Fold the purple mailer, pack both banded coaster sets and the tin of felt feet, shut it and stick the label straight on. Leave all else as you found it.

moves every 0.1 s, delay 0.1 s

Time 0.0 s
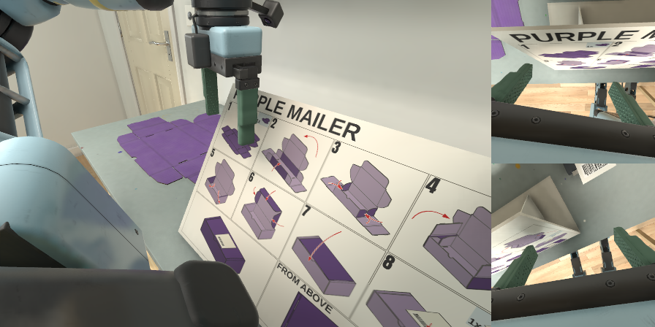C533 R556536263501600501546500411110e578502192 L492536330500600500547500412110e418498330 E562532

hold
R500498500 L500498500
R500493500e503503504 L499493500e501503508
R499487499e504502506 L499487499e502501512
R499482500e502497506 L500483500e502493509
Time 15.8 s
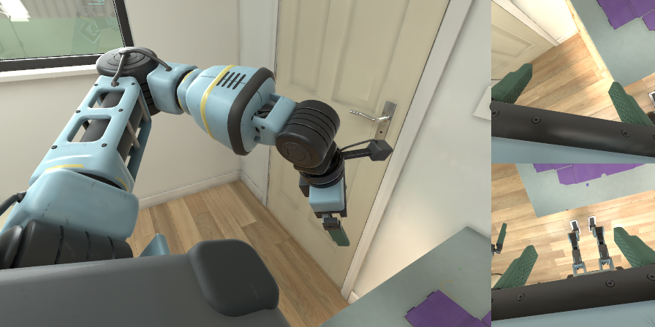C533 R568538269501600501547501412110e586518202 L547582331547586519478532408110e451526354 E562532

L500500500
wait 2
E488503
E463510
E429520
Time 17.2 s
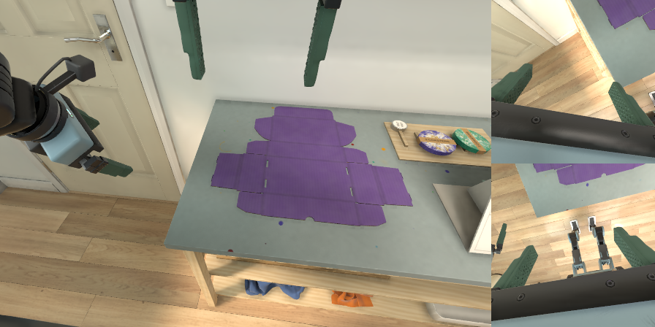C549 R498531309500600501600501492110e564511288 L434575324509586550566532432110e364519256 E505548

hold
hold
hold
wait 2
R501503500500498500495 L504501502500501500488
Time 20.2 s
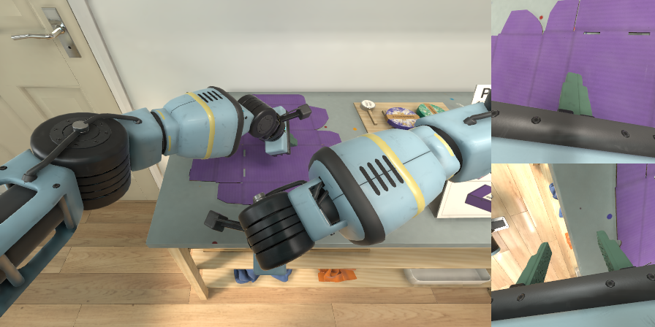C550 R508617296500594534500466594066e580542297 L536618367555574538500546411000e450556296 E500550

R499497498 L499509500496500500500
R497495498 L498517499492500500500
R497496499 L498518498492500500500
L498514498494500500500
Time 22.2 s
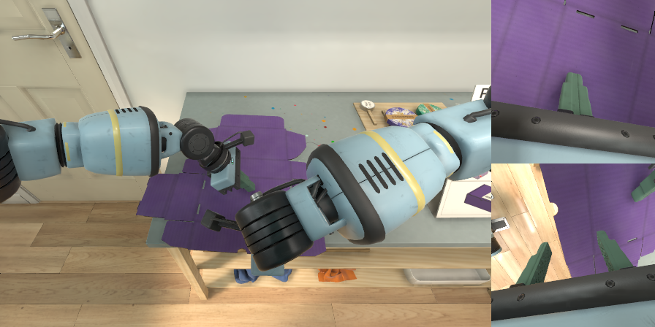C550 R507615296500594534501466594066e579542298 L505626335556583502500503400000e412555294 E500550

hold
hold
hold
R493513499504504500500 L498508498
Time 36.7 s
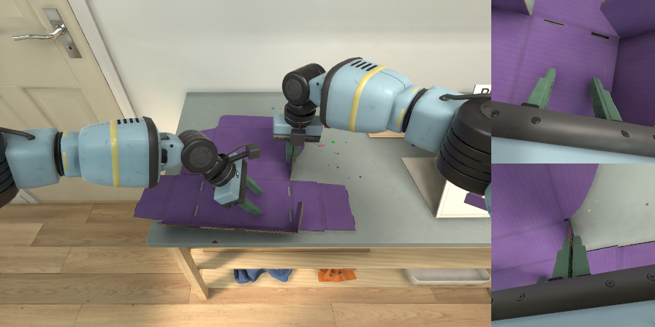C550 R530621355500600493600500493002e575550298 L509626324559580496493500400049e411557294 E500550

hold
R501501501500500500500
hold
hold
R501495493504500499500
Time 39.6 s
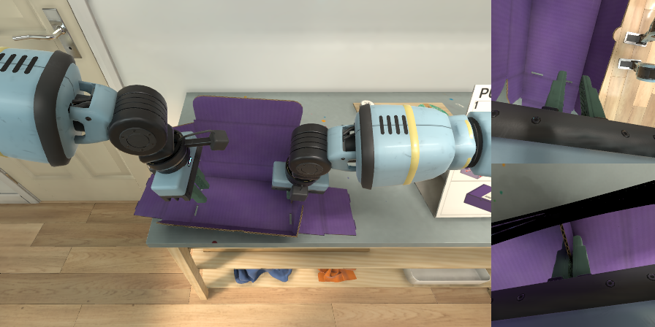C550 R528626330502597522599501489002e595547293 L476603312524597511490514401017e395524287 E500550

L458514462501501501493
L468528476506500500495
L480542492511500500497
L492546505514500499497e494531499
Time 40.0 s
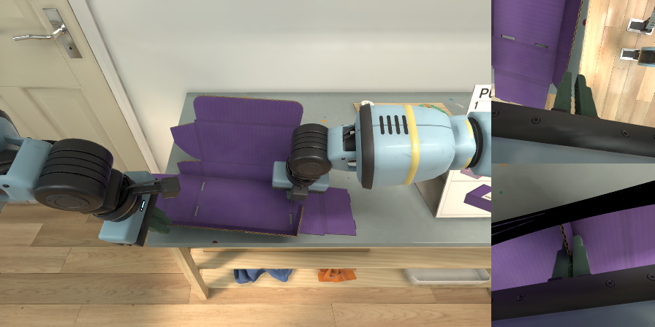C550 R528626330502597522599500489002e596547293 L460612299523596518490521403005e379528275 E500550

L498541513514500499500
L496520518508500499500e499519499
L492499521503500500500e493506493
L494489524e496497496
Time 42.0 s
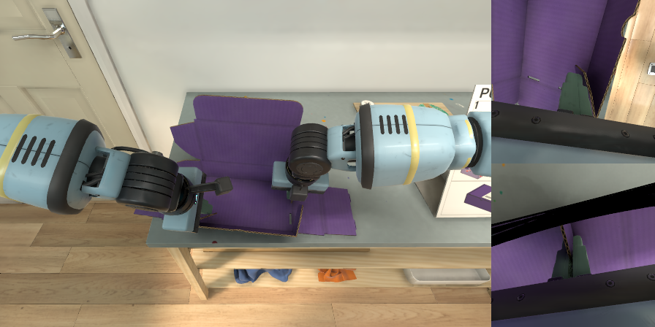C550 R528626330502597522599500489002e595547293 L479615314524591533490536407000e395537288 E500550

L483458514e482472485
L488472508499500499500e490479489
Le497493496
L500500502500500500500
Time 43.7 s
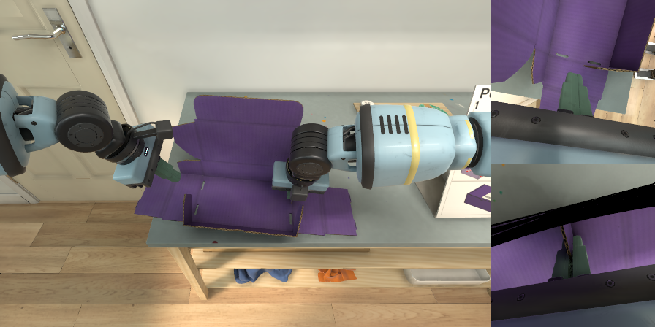C550 R528626330502597522599500489002e596547293 L463605327540590520491525404000e379534275 E500550

L472516535491504488500e503538502
L481518542494503491500e517528514
L498522546497502495500e532522527
L513522544e540517531
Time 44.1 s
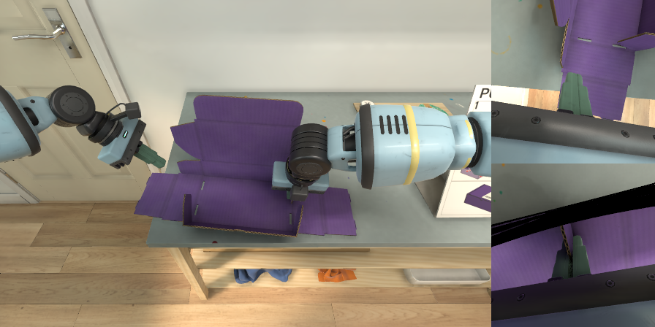C550 R528626330502597522599500489002e596547293 L450612345558581505490514401000e379549275 E500550

L526518524e532511523
L530513502501497500500e512505508
L516509487503486498500e484498489
L501504480502475495500
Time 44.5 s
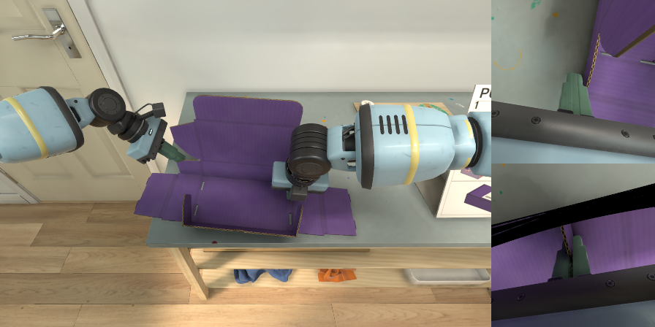C550 R528626329502598522599501489002e595547293 L460619352559580507494514401000e390554284 E500550

L498500479496470492500
L503501480489470490500
L507502483485471490500e490487493
L509501485483472492500
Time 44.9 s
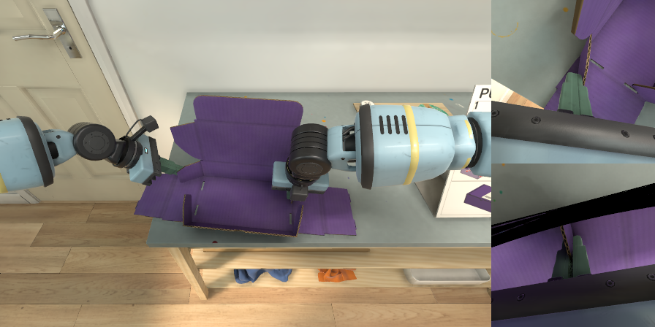C550 R528626330502598522599500489002e596547293 L460620343561575527538503408000e379552275 E500550

L510501488483474495500
L512501490483475496500
L514501491483476496500
L514501493483476496500e506505505
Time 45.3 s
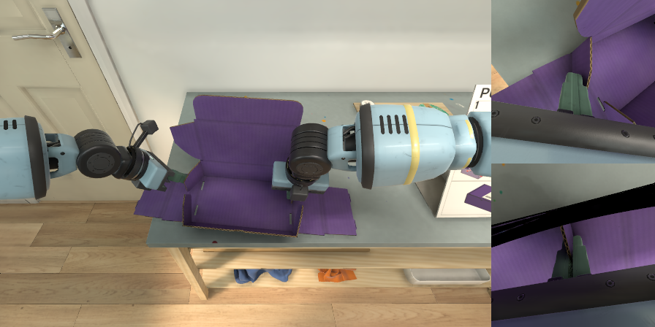C550 R528626329502598522599501489002e596547293 L465620337555577531569478431000e379544276 E500550

L514502494484476498500e505517503
L515502496490477505500e512518508
L520502498495480512500e523509518
L523502501498482515500e535503526
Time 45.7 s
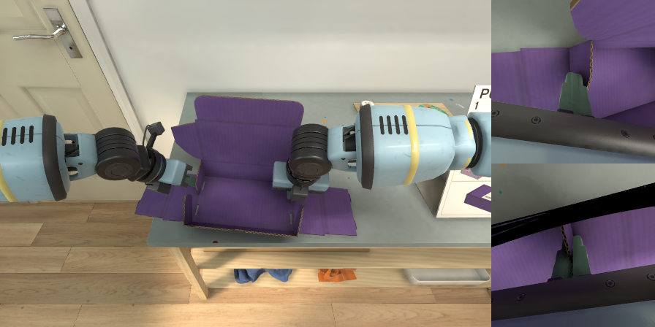C550 R529627330502598522599500489003e596547293 L470620335541585534589471465000e383548279 E500550

L527502504500484516500
L522501509503486515500
L518501512504490514500
L513501511504494510500
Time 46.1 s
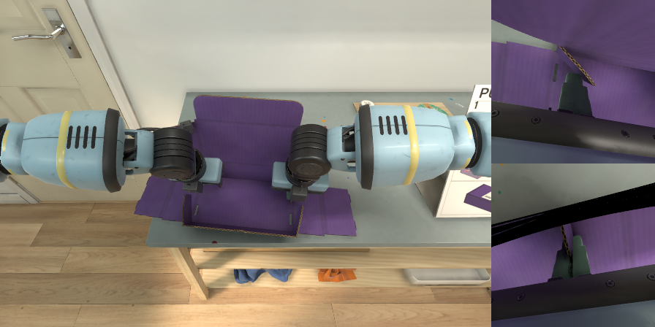C550 R528627329502598522599500489002e595547293 L480621337513590542599493486000e400549290 E500550

L507500507502498505500
L499496500499501499500
L491486492497503494500
L485475486496506490500e462486484
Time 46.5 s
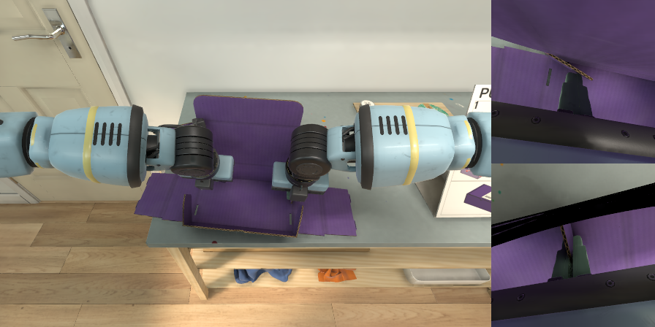C550 R528627329502598522599500489002e595547293 L481619338508590543599497488000e407548294 E500550

L482467484496508488500e456483478
L483471486500506490522e462487478
L489486491507501498500
L494497495513496504539
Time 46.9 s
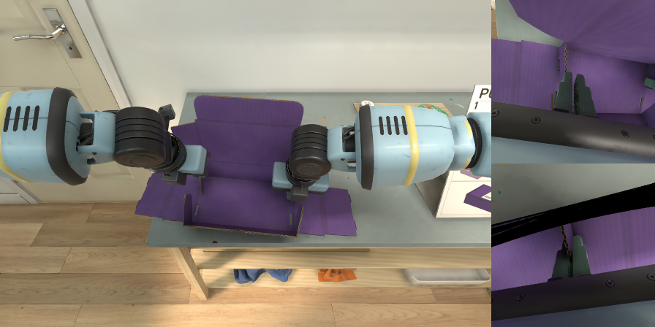C550 R528627330502598522599500489002e596547293 L474607332524588541597484480012e390542285 E500550

L496499496516494506500
L496499496517493506532
L496499496517493506500
L497499497513495505500
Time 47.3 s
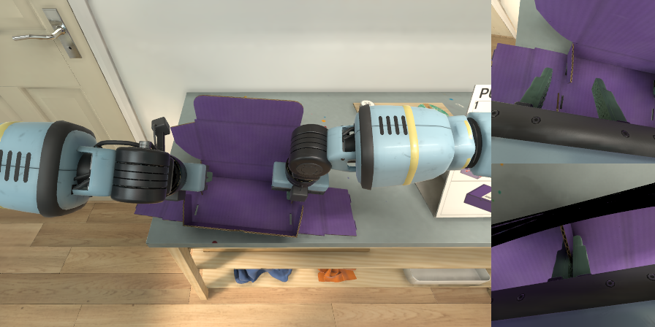C550 R528627329502598522599500489002e595547293 L472606329512577563599496486065e390545285 E500550

L499500499506498502500
hold
hold
hold
L501506502
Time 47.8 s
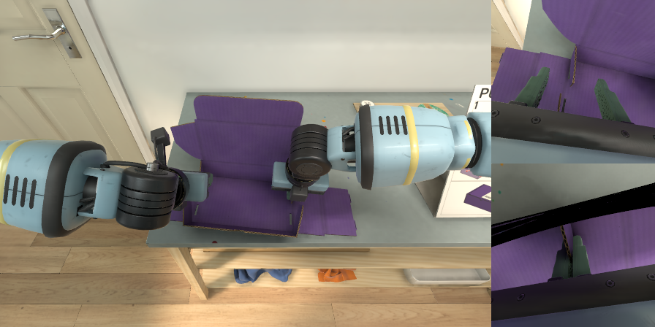C550 R528627329502598522599500489002e595547293 L472606328508571570599500489066e392547286 E500550

L502513502
L502523502e505511502
L501530502500500500494e506513502
L500527505
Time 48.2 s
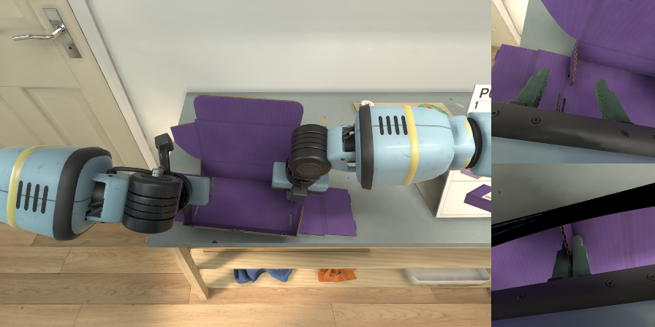C550 R528627329502598522599500489002e595547293 L472611329508571570599500489066e393550287 E500550

L499521508500500500493
L499516511
L500513513500500500493
L500511515
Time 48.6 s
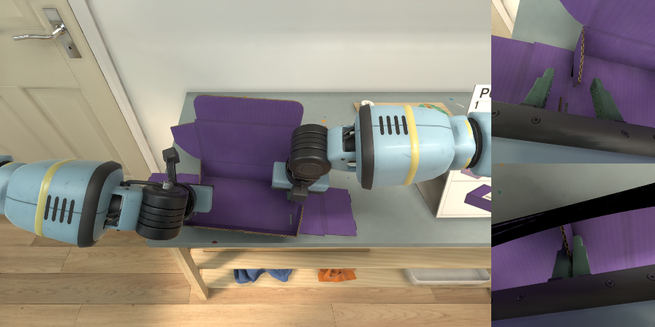C550 R528627329502598522599500489002e595547293 L472620331508571570599500489053e395555287 E500550

L500514515500500500493
L500514510
L499513503501501500493
R500508499496499500500 L499511498
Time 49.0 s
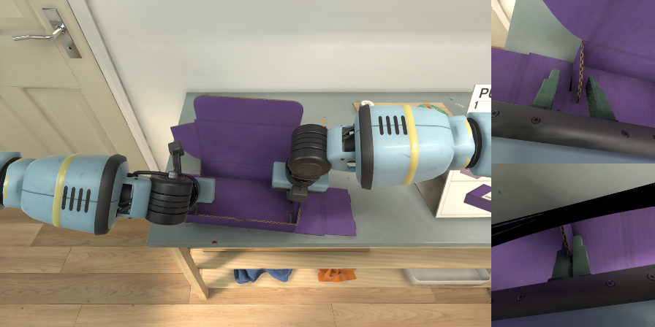C550 R528627329502598522599500489002e595547293 L473623338507572569599500489039e397556288 E500550

R500505500494499500500 L498510496501500500493
R500502501493499501500
R500500501494500501500 L499509497502500499493
R500500501
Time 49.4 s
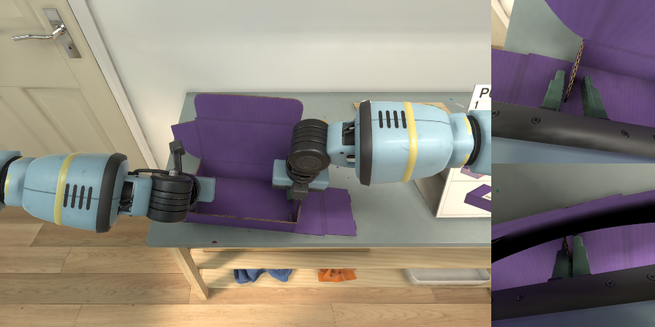C550 R528626329501599516599500490002e595547293 L472623338507573568599500489025e397556288 E500550

R500501501499500500500 L499507498503500499493
hold
L500503498502500500496
hold
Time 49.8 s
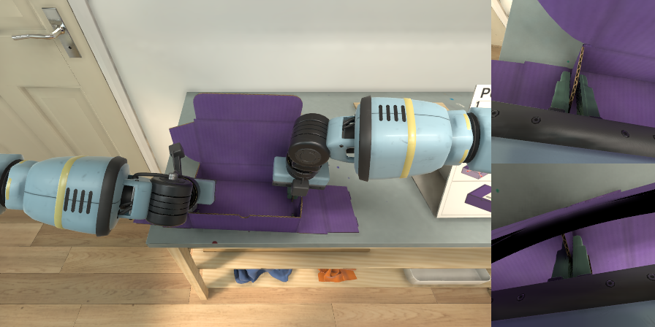C550 R528626329501599513599500490002e595547293 L472625338508572569599500489011e397557287 E500550

L501503499502500499497
hold
L501503499501500500500
hold
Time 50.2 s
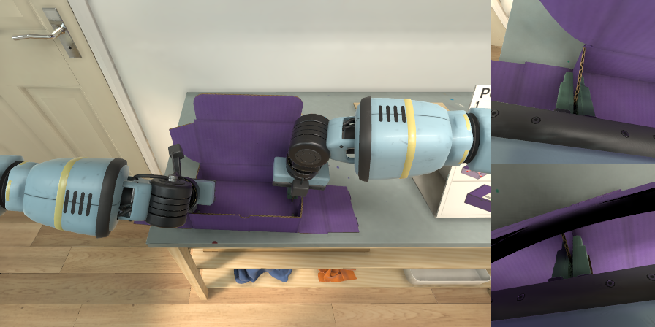C550 R528626329501599514599500490002e595547293 L472625338508572569599500489002e397557287 E500550

hold
R500498500 L501503499501500500504
R500494500500500500520e499493501
hold
hold
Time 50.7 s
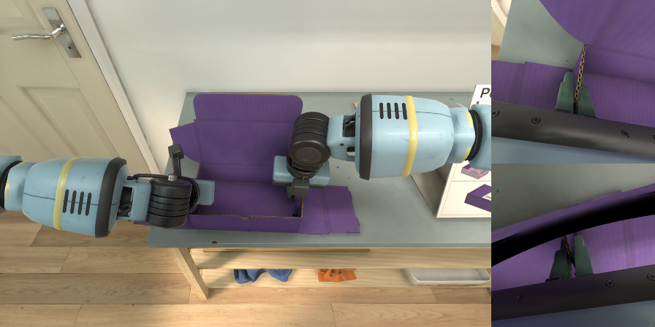C550 R528625329502599513599500490006e595546293 L472625337508572569599499489002e397557287 E500550

R500501500
R500496500500500500504
R500474498
R500452496499501501500
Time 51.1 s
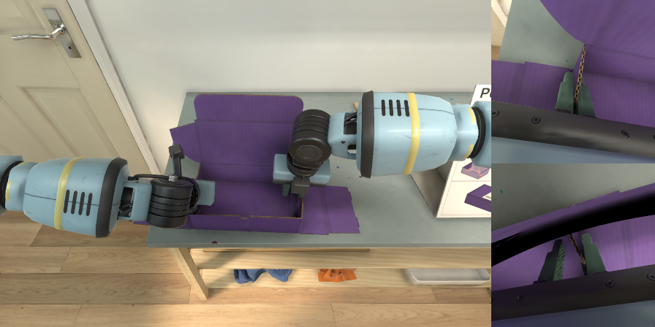C550 R528622329502599513599500490026e595545293 L473625337508572569599499489002e397557287 E500550

R502444495495506506500e514474493
R504447493490511511500e519480490
R506457494485516516500e524492487 Le501499501
R508469495482519519500e526502485
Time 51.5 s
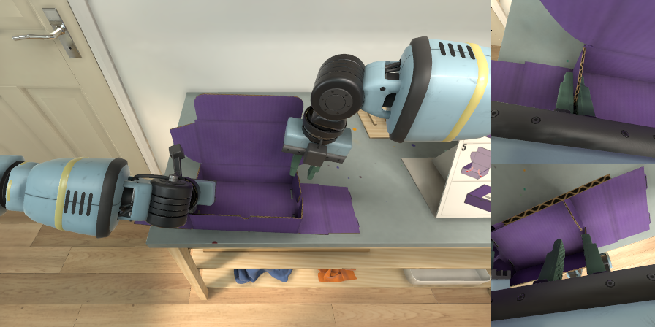C550 R529601327494600507598508480026e601535290 L473625338508572569599499489002e397557287 E500550

R508473496481521520500
R507474497481521521500
R506475500481521521500
R505478502481521521500
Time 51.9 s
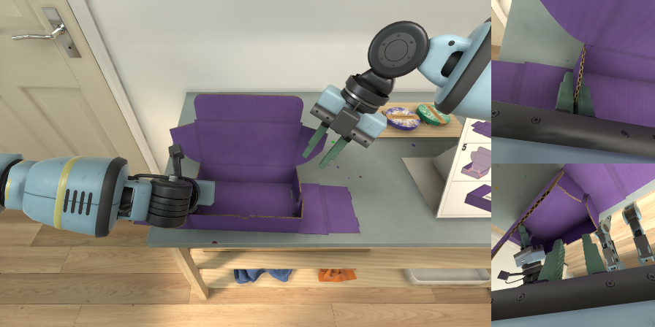C550 R533586325458590485578527444026e612537283 L472625337508572569599499489002e397556287 E500550

R504479505481521521500
R504479508481521521500
R504481511481521520500
R503482513482521520503
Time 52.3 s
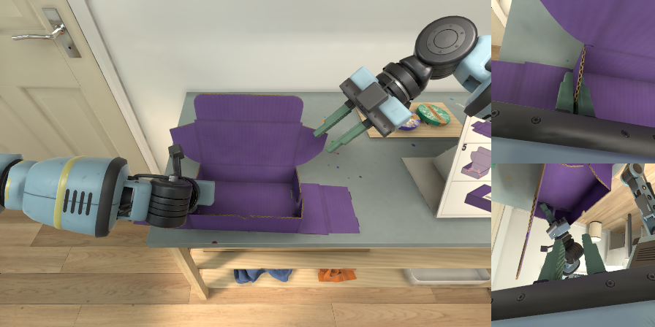C550 R534578327431569480551527418026e620543277 L472625337508572569599499489002e397556287 E500550

R502482515482521521500e510512489
R500483519482521521500e507516490
R493486528482521521500e498528497
R487489534483519519500e490533503
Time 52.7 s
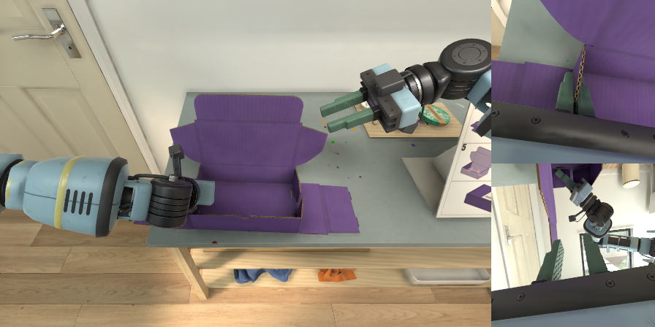C550 R535570334408539491514512402029e624550272 L472625338508572569599499489002e397556288 E500550

R490495523489512512500e491522504
R496498508e497508501
hold
hold
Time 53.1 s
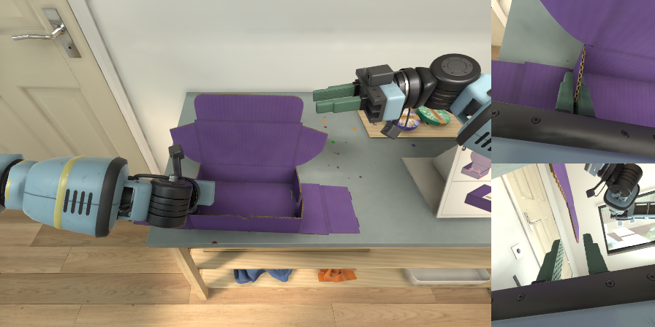C550 R532566343402521504495496400029e621559273 L472625337508572569599499489002e397556287 E500550

R500500500
hold
hold
R499500499
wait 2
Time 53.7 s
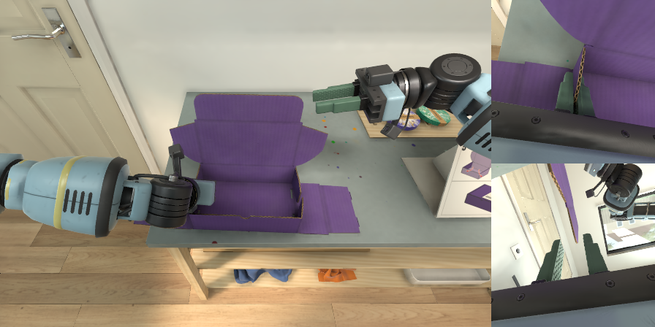C550 R531566343402521504495496400029e621559272 L472625337508572569599499489002e397556287 E500550

hold
R489503501
R479505501e489511507
R477506501499500500500e487516507
R483505501499500500493e489514505
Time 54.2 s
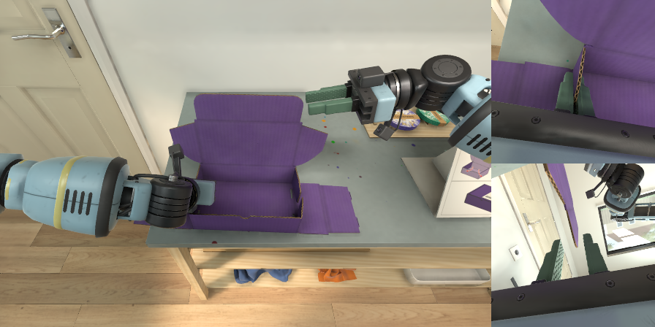C550 R528567343402521504495496400029e619561274 L472625338508572569599499489002e397556287 E500550

R491503501500500500500
R497500501501500500493
R500500500500500500493
R500500500500500500493
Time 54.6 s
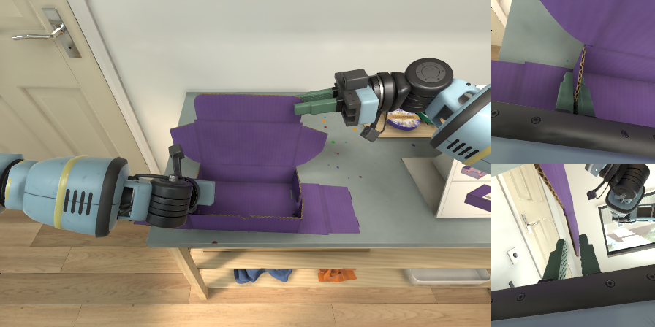C550 R522568343402521504495496400018e616565275 L473625337508572569599499489002e397556287 E500550

R500501500500500500495
R500501500500500500496
hold
R500500501500500500497
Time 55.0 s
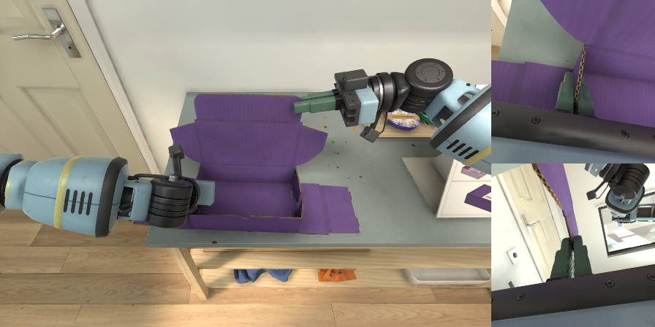C550 R522568343402521504495496400004e616565275 L472625338508572569599499489002e397556287 E500550

hold
R500500500503500500500
R500501499517500499500
R500503498533500498500
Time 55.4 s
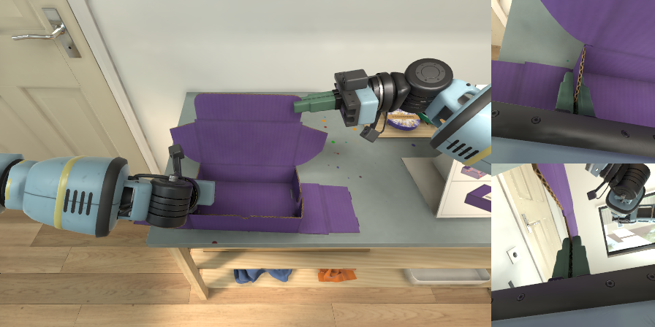C550 R522568343402521504495497400002e616565275 L472625338508572569599499489002e397556287 E500550

R500506499541500498504
R501509503542500498500
R501513510539501498500
R502516517535501498500e491520496
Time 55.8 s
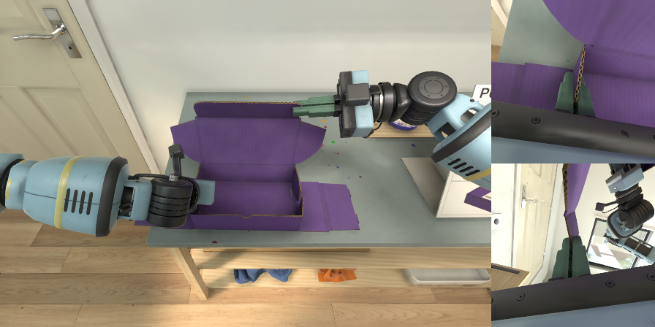C550 R522570343403518514496550414002e618571271 L472625338508572569599499489002e397556288 E500550

R502520516537501498500e489523495
R502522512542501498500
R502523509544501497500
R502523508545501497500
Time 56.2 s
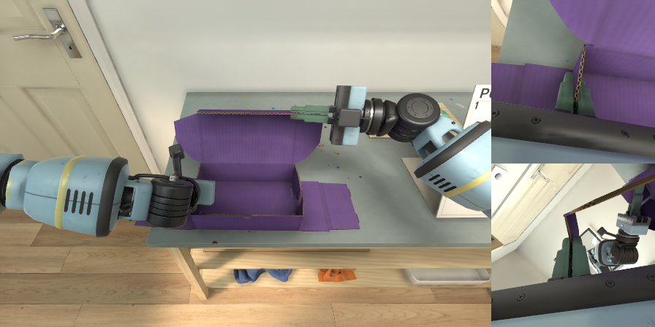C550 R522576347403510521497586449002e613583268 L473625338508572569599499489003e397556288 E500550

R502522509547502498500e462544488
R502522509545502498500e449545489
R502517507533502498500e458530493
R502510503516502499500e479514496
